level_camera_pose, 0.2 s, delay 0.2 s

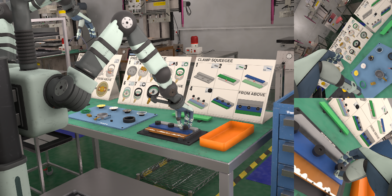R 124 450 1319, 0 100 -1, 73 0 69, 17, tips 13 25 104, 20 54 105, 4 56 105, -8 36 47. L -289 79 1607, 0 100 0, -64 0 -77, 81, tips 13 10 103, 18 -89 104, 3 -89 105, -11 -90 102. Base. Camera 1298, -1 24 97, 100 6 0
R531613580500600499573500569017t500500500i500500500m500500500r500500500 L428520652500600500436500423081t500500500i500500500m500500500r500500500 B500500500

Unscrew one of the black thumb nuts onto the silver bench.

R531613579500600500489500599003t499515495i499495499m501488495r500499501
